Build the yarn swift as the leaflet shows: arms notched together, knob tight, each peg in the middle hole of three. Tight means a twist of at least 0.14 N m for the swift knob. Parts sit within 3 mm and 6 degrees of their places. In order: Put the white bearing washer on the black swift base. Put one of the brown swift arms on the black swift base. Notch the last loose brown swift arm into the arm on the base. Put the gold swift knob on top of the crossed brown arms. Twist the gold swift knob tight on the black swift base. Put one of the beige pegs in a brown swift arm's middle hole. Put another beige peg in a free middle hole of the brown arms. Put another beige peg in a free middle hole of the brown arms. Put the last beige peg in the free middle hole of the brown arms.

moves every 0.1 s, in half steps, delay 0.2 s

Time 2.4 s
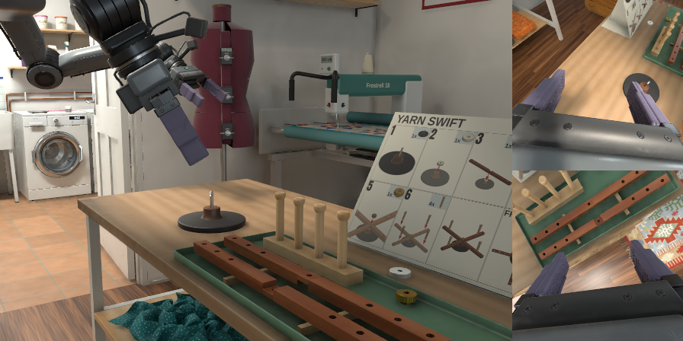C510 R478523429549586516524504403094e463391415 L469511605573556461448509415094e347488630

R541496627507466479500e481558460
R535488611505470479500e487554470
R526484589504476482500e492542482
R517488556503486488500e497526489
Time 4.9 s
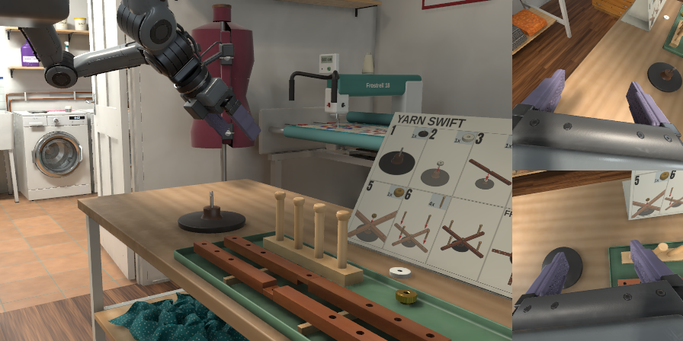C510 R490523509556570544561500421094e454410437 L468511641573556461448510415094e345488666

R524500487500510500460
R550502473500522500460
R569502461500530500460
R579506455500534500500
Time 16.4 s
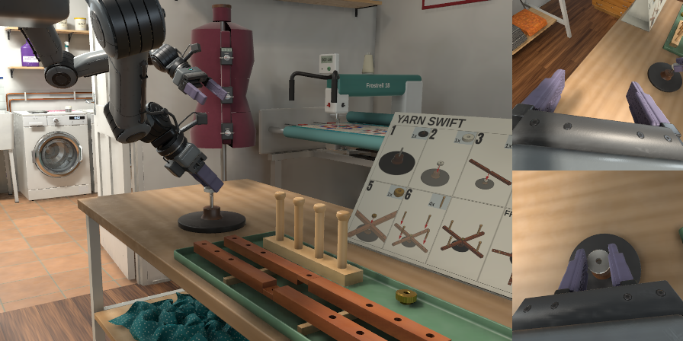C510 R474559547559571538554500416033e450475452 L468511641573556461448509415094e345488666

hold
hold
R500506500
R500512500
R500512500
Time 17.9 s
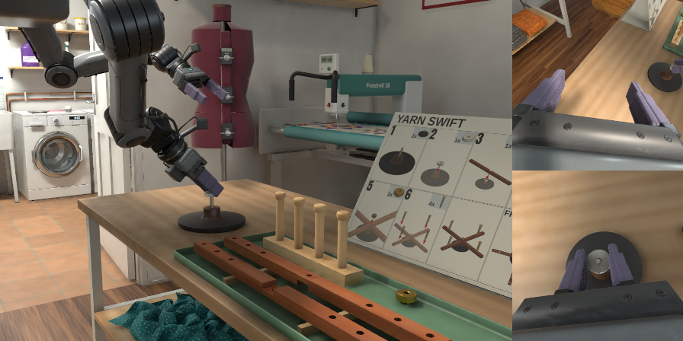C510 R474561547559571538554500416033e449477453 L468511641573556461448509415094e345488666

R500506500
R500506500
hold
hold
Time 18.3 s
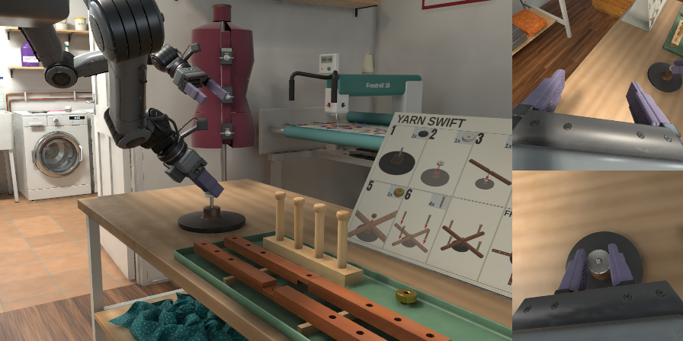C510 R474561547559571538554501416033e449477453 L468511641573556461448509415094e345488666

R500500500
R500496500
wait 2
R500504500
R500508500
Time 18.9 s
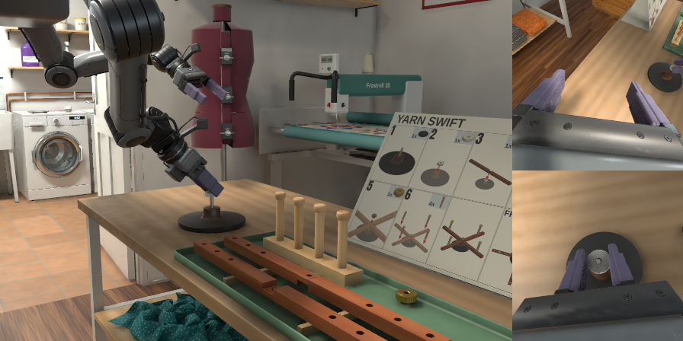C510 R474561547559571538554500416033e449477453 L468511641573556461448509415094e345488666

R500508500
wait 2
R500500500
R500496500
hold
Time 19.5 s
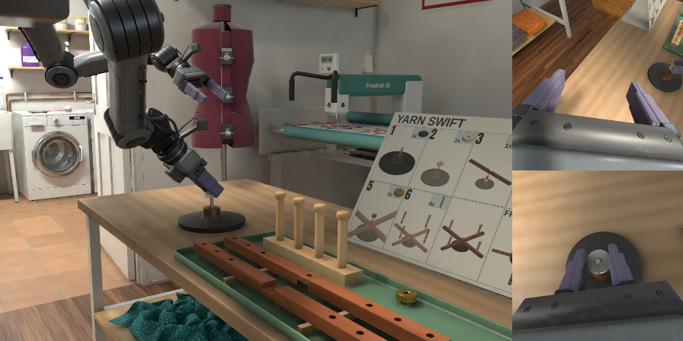C510 R474561547559571538554501416033e449477453 L468511641573556461448510415094e345488666

R500498500
R500504500
R500508500
R500508500
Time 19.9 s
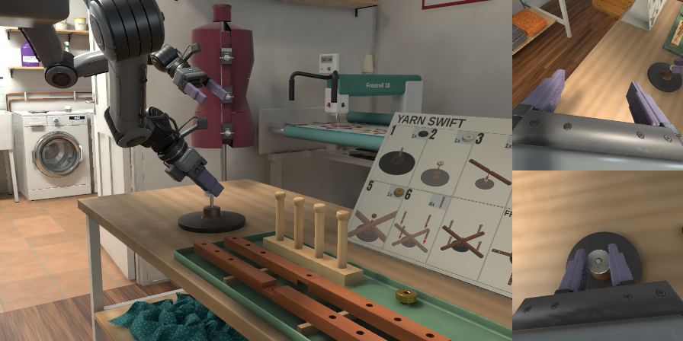C510 R474561547559571538554500416033e449477453 L468511641573556461448509415094e345488666

hold
hold
R500500500
R500496500
hold
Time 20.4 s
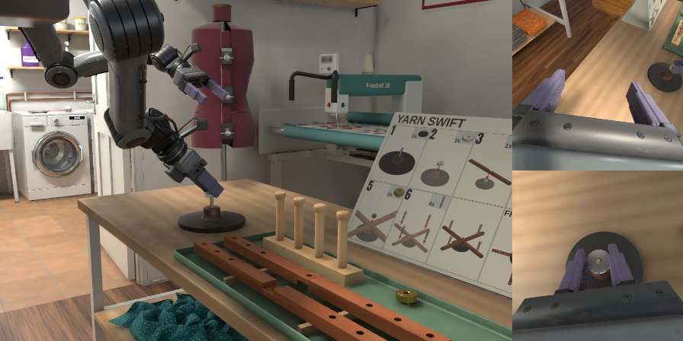C510 R474561547559571538554501416033e449477453 L468511641573556461448510415094e345488666

R500498500
R500504502
R500508500
R500508500
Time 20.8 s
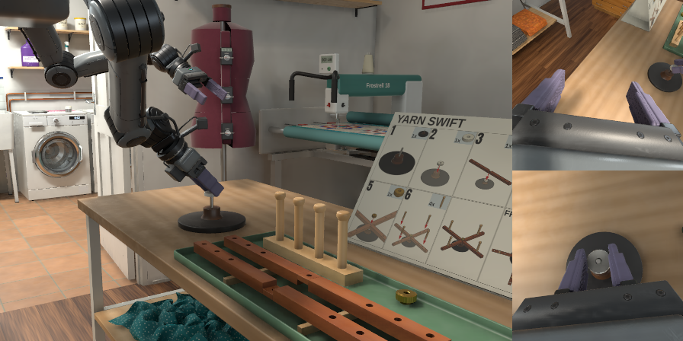C510 R474561547559571538554500416033e449477453 L468511641573556461448509415094e345488666

hold
hold
R500500500
R500496500
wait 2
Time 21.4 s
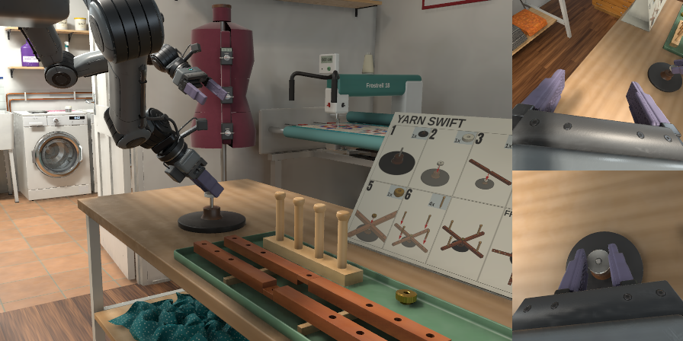C510 R474561547559571538554500416033e449477453 L468511641573556461448510415094e345488666

R500504500
R500508500
hold
R500504500
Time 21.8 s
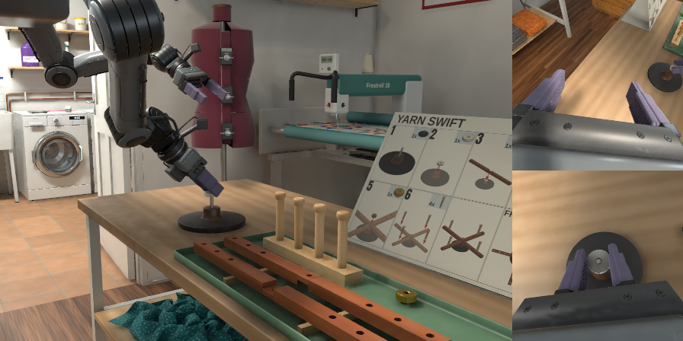C510 R474561547559571538554500416033e449477453 L468511641573556461448509415094e345488666

hold
hold
R500510500
R500522500
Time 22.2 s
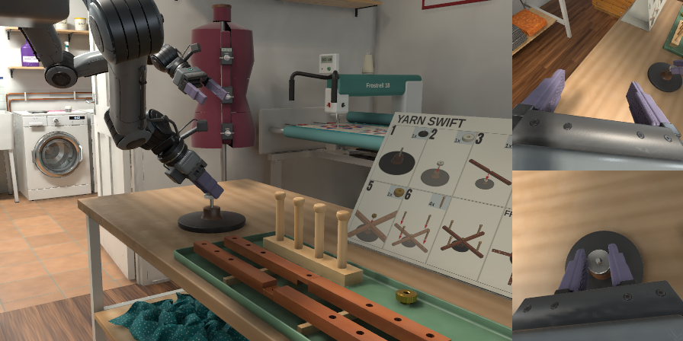C510 R474562547559571538554500416033e449477453 L468511641573556461448510415094e345488666

R500526500
R500524500
R500514500
R500506500
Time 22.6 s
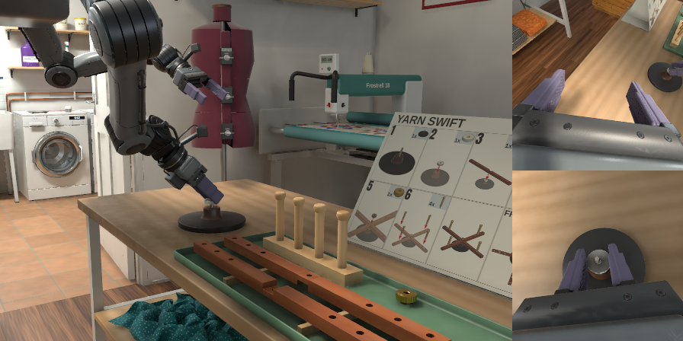C510 R474566547559571538554500416033e448479454 L468511641573556461448510415094e345488666

hold
hold
R500498500500500500515
hold
hold
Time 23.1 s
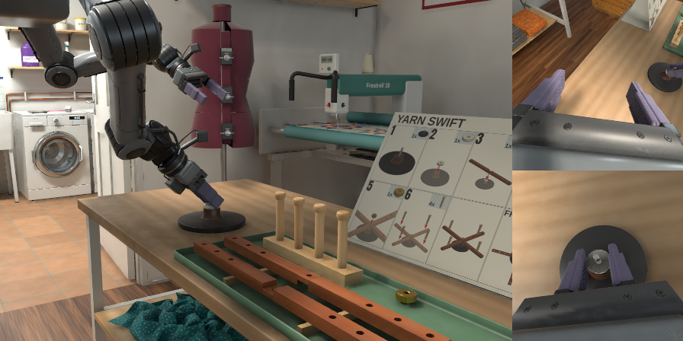C510 R474568547559571538554500416033e448480455 L468511641573556461448509415094e345488666

hold
hold
hold
R500498500
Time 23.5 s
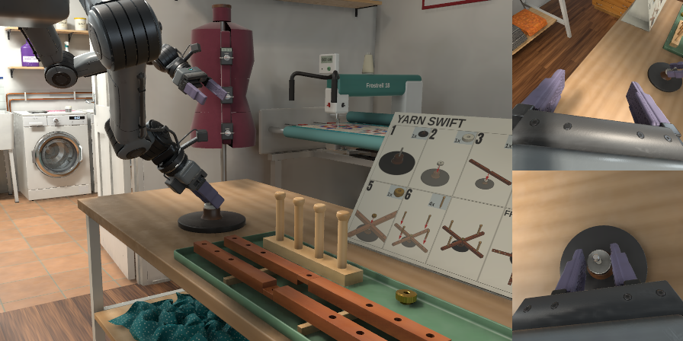C510 R474568547559571538554500416046e448480455 L468511641573556461448509415094e345488666

R497482497e509488496
R492464492
R492446475
R494438457500502500500
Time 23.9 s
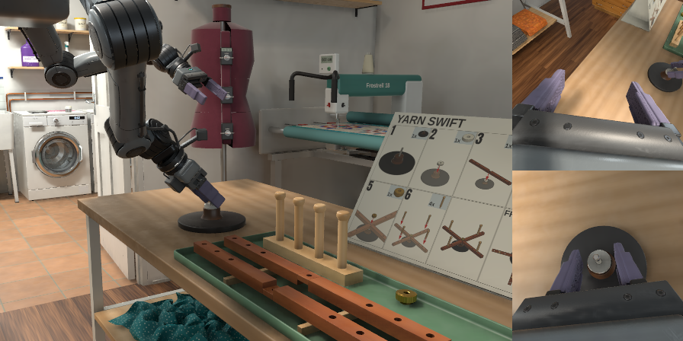C510 R474566547559571538554500416048e449479454 L468511641573556461448510415094e345488666

R504444439500514500500
R513458427500526500500
R517472420500534500500
R520480416500536500500
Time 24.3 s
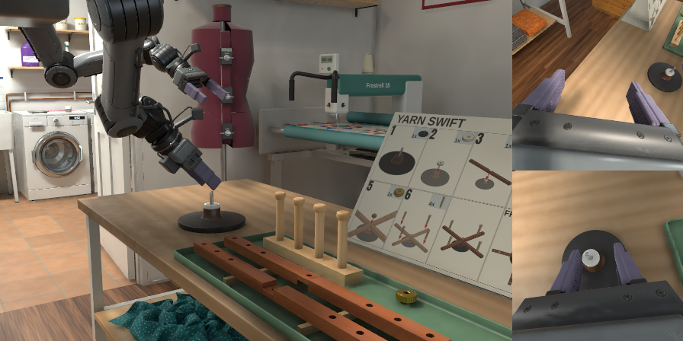C510 R473554538561571536550500414048e450469447 L468511641573556461448509415094e345488666

R522488415500538500500
R525492413500538500500
R524496415500538500500
R524498415500538502500
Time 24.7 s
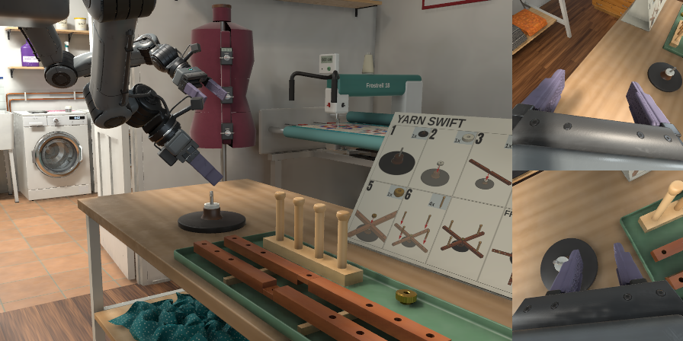C510 R477549520567571519526501403048e449463442 L468511641573556461448509415094e345488666

R524500415500538502500
R526502416498538500500
R524506415498536500500
R524508417500536502500
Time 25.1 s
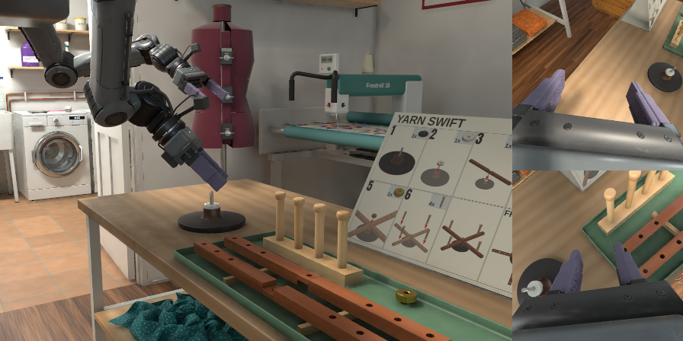C510 R482548501569572499497501400048e449456439 L468511641573556461448509415094e345488666

R526510418501538502500
R524510419501538502500
R521512423500536502500
R520512427500534500500
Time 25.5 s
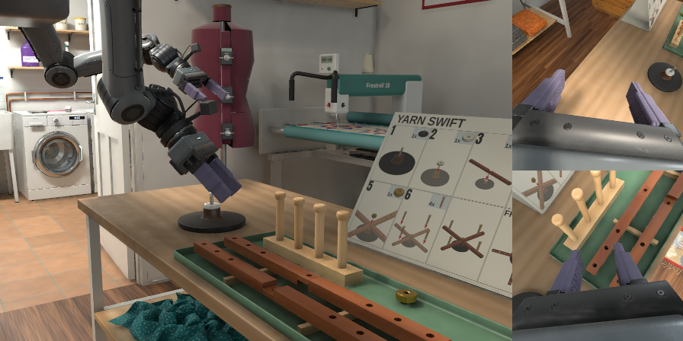C510 R488550483566573480470501405048e451447436 L468511641573556461448509415094e345488666

R517514428500534500500
R518518426501534502500
R521522423501536504500
R521524421499538504500
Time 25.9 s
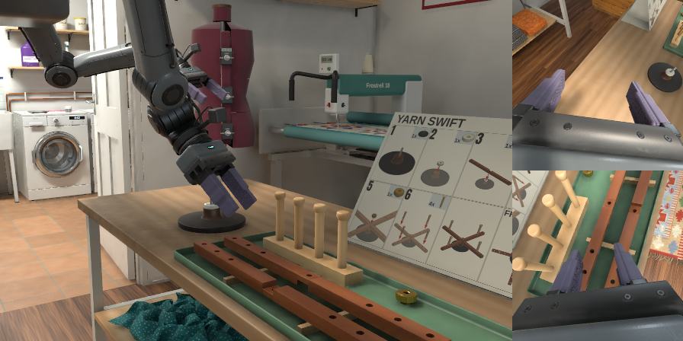C510 R493553466559572463446501416048e453438436 L468511641573556461448509415094e345488666

R520530427500538502500
R519538430501538502500
R513544446501530502500
R510546465500518502500
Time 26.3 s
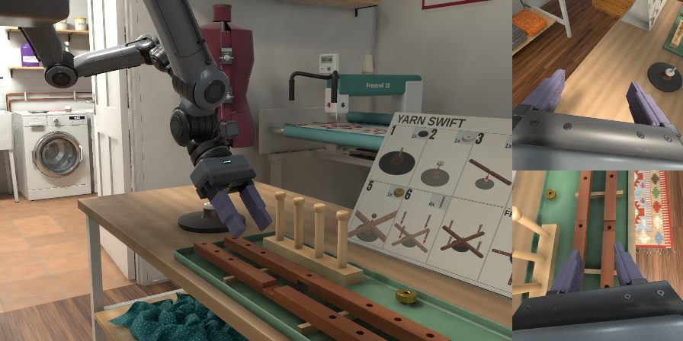C510 R498558449546573449425501434048e454441437 L468511641573556461448510415094e345488666

R506534485500508500500
R503514497
R500502498500500500500
hold
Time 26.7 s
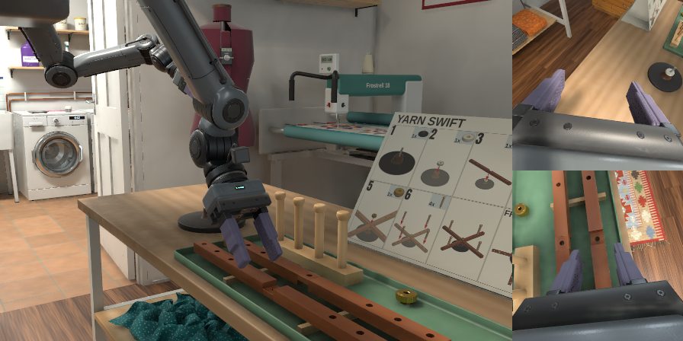C510 R500567440537574443416500446048e453450439 L468511641573556461448510415094e345488666

hold
R502512499
R506528491
R505532489
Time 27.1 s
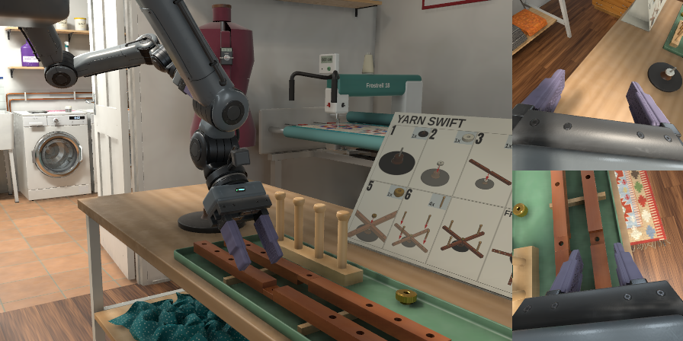C510 R500567440536574443416500446048e453450439 L468511641573556461448510415094e345488666

R504524491e504516509
R503514497
hold
hold
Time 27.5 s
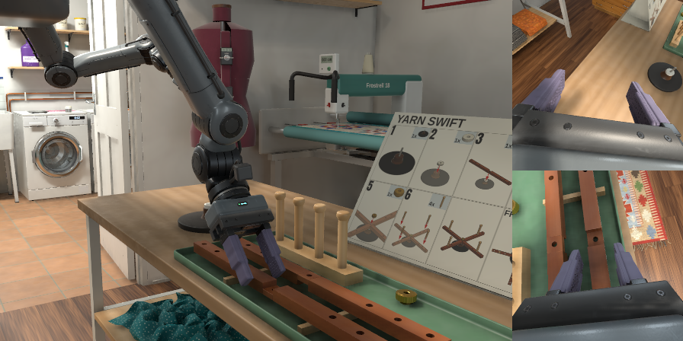C510 R501573438536574443416500446048e452454440 L468511641573556461448509415094e345488666

hold
R500500498500500500460
R500500498500500500460
R500500500500500500460
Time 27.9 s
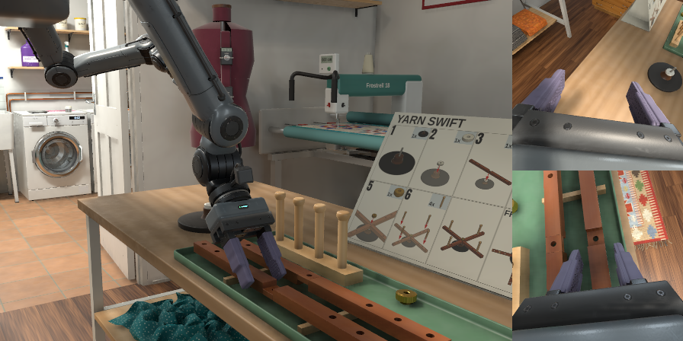C510 R501573438537574443416500446048e453455440 L468511641573556461448509415094e345488666

hold
R500500500500500500460
hold
hold
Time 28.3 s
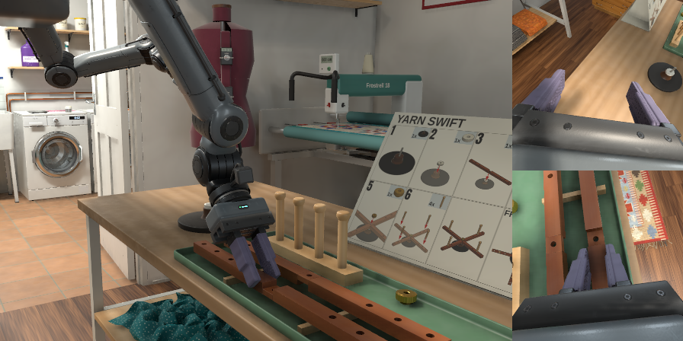C510 R501573438537574443416500446026e453455440 L468511641573556461448510415094e345488666

R500492500
R500482500
R502470499
R502460500
R502464500
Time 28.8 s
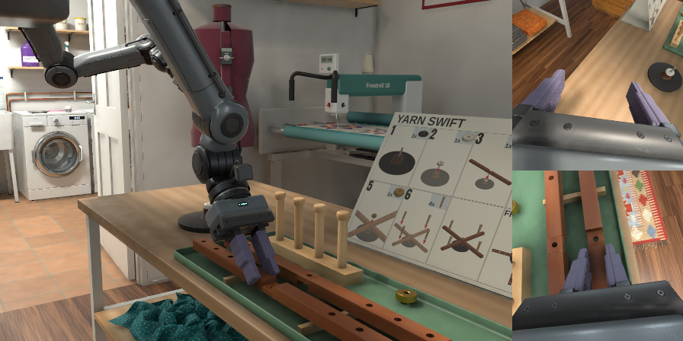C510 R501572438536574443416500446025e453453440 L468511641573556461448509415094e345488666

hold
R498498500
R498500500498500500500
hold
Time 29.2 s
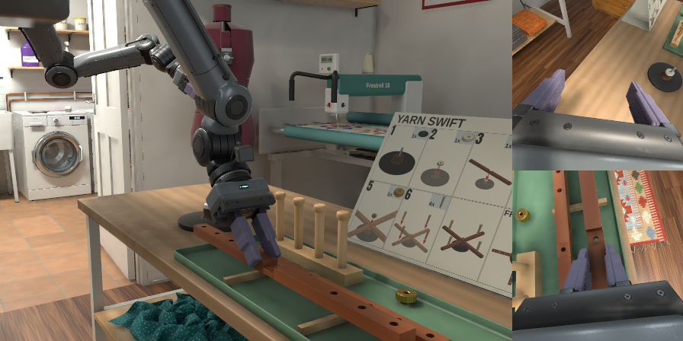C510 R501565438536574443416500446025e454448438 L468511641573556461448509415094e345488666

hold
hold
Re493504496
R502500500
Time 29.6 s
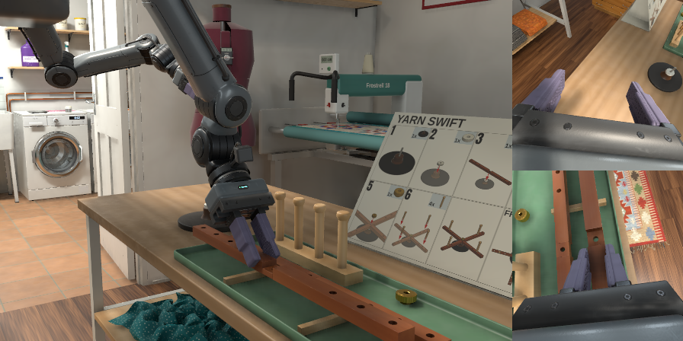C510 R501565438537573443416500446025e454448439 L468511641573556461448509415094e345488666

Re485508492
hold
R494494507500498500500e489500493
R491478531500490500500
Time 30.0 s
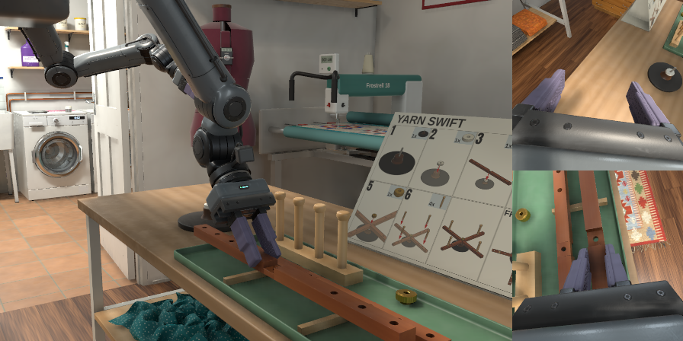C510 R501566438536574443416500446025e452449438 L468511641573556461448510415094e345488666

R482466551500484500500
R477456571500478500500
R472452582500474500500
R469452587500472500500
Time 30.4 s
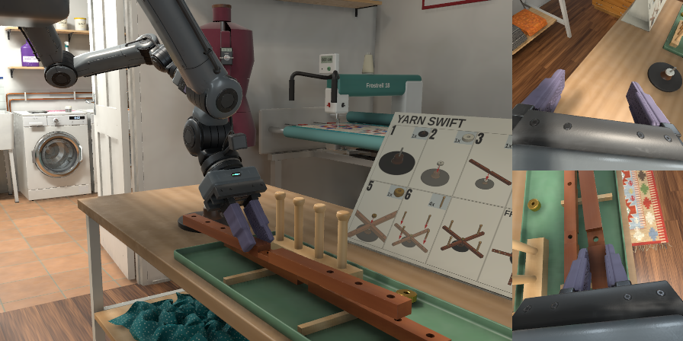C510 R498560446541574446421500439025e451446436 L468511641573556461448510415094e345488666

R469454587500472500500
R468460589500474500500
R468464591498474500500
R465470594498472500500
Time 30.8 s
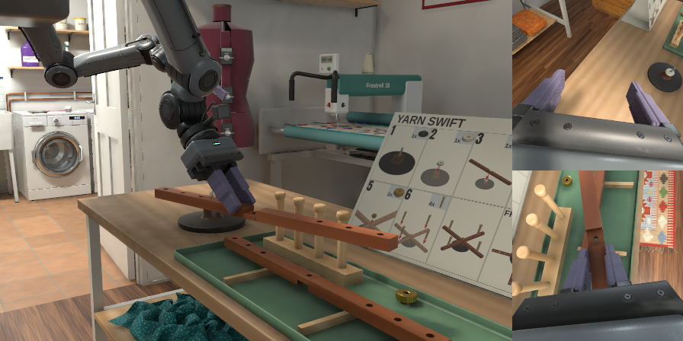C510 R492550466552574457436500423025e453441436 L468511641573556461448509415094e345488666

R465476596500472500500
R465482596502474500500
R464488600502474500500
R463496602500472498500
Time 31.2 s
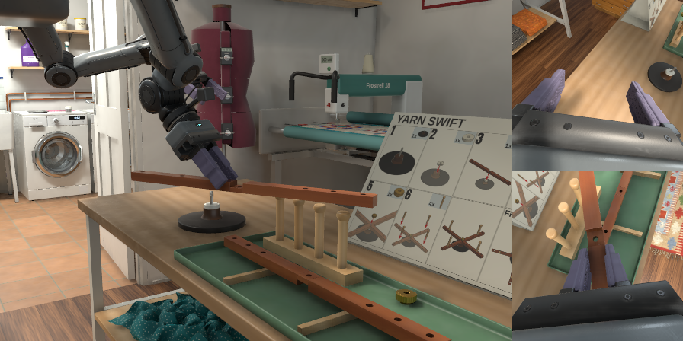C510 R484543486560573468453499412025e452446437 L468511641573556461448509415094e345488666

R464504600500472498500
R466512599500474500500
R463520596500474502500
R463526596500474500500
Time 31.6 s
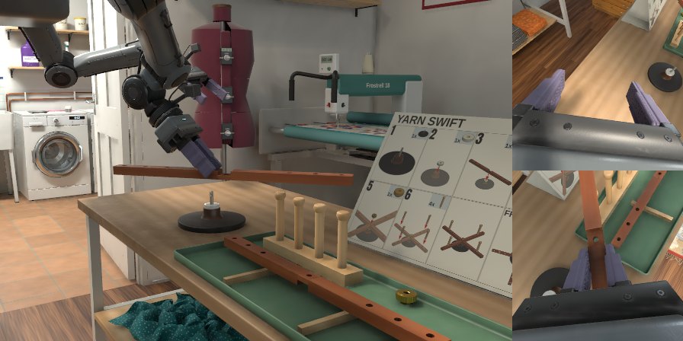C510 R476543509566573482473500404025e454461445 L468511641573556461448510415094e345488666

R465532594500480500500
R464538588e494568568
R466540574e495554565
R478534550e507532555
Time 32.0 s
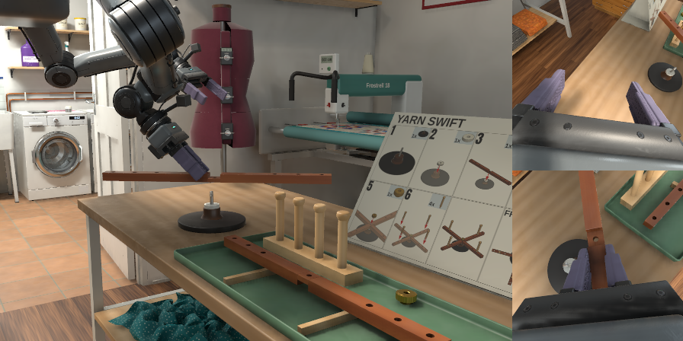C510 R468549530568573492489500401025e455478459 L468511641573556461448510415094e345488666

R489524528e513512538
R497512512e510504519
Re503500503
hold
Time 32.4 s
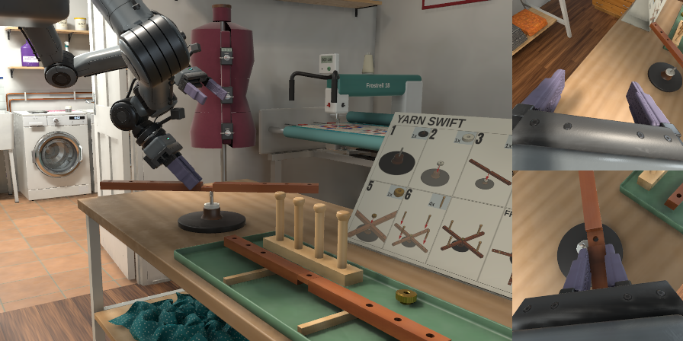C510 R464556540568573492489500401025e456485471 L468511641573556461448510415094e345488666

hold
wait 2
R500500498
hold
R500500498
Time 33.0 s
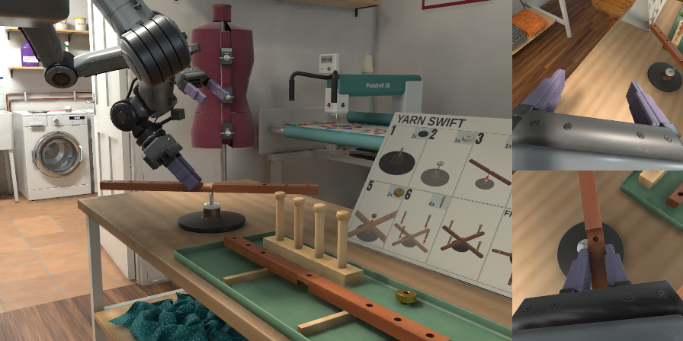C510 R464556540567574492489500401025e456485472 L468511641573556461448509415094e345488666

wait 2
R503500513
R508502527
R509504533
R507504530
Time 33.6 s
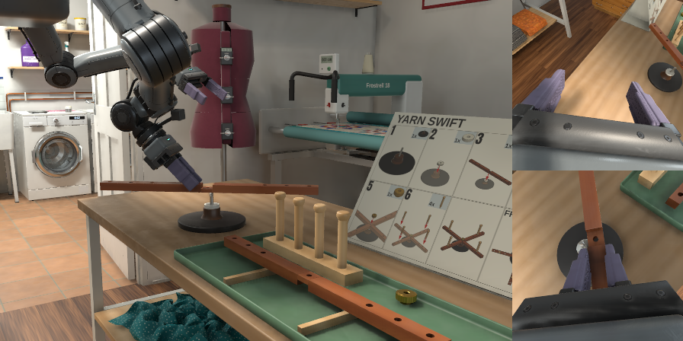C510 R464557540567574492489500401025e456486472 L468511641573556461448509415094e345488666

R506504518
R502504507
R500506500
R500508500
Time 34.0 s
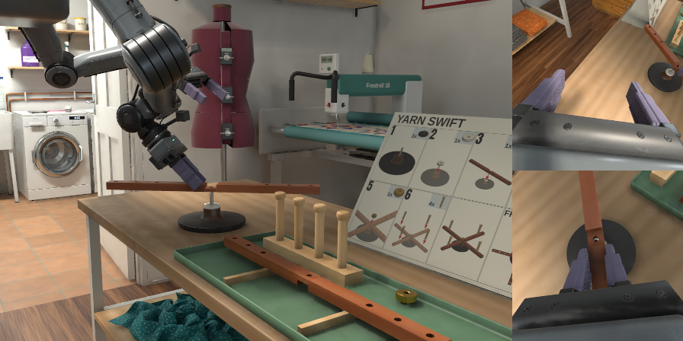C510 R466558546567574492489500401025e456488476 L468511641573556461448510415094e345488666

R500510500
R500508500501498502500
hold
hold
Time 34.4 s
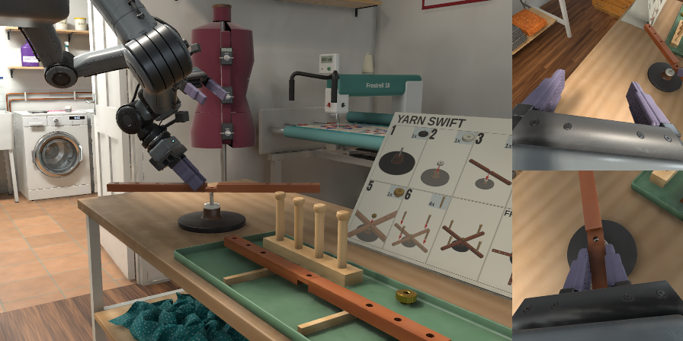C510 R466558547568572492489500401025e456489478 L468511641573556461448509415094e345488666

hold
hold
hold
hold
